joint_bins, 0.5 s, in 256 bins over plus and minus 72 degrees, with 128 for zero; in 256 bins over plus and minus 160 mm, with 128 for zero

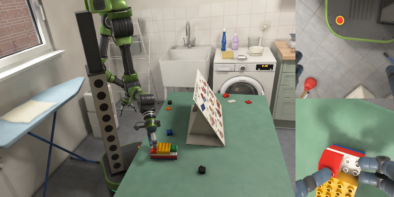R joints 92 0 105 -10 -49 -169, 46 -727 922, -5 -28 -96, 17 94 -29, 36, tips 0 -27 127, 12 26 130, -12 26 130. L joints 0 -29 78 0 -87 0, 103 221 613, 4 -1 -100, -100 0 -4, 126, tips 0 75 145, 12 -74 147, -12 -74 147. Torso joints 695. Base. Camera -191 -1566 1627, 24 86 -44, 94 -32 -11

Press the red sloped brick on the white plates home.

128 129 136 129 119 126 76 128 128 129 128 128 128 128 128 128 129 128 128 127 128 127 255 128 128 128 128 128 128 128 128 128 128 128 128 128
